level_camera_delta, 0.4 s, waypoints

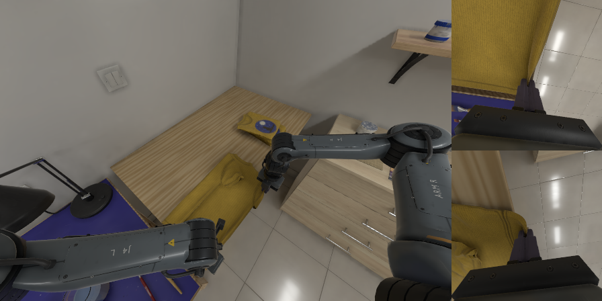R 184 649 313, 0 100 0, 78 0 -62, 4. L -56 650 53, 0 100 0, 79 0 -62, 3. Base. Head -30 50. Camera 672, 0 77 64, 100 0 0

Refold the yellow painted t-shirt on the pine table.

R496488504500500500499 L498491502497500497499 B500500500
